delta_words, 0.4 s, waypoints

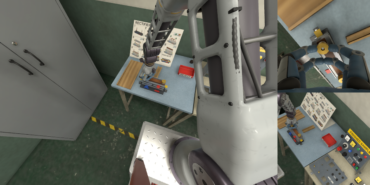R 67 587 450, 0 100 1, 75 0 66, 22, tips 18 -21 131, 18 18 131, -18 7 127, -18 -7 127. Camera 1502, 0 88 48, 100 0 0

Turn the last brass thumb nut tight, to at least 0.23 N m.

R left 15 down 1 near 5 cw 54 close 15t500507497i500489495m500499500r500501500
